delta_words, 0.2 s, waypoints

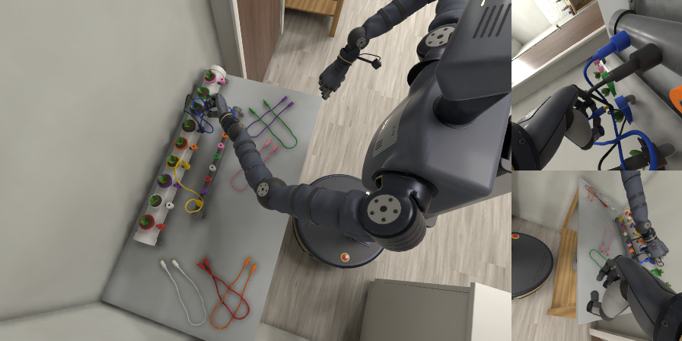R 243 966 651, 0 100 0, -71 0 -70, 12, tips 18 28 107, 18 66 108, 6 44 74, -10 41 66, -21 39 60. L -263 958 618, -94 18 30, -30 0 -95, 0, tips 18 -36 105, 19 -58 107, 6 -45 62, -10 -43 56, -22 -42 51. Base. Camera 1106, -5 94 33, 100 5 0

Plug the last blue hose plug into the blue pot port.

R right 0 close 1t500500500i500500500m500500500r500500500l500500500 L left 4 down 2 away 1 tipaway 0t503484492i503516490m500500500r500501500l501500500 B500500500
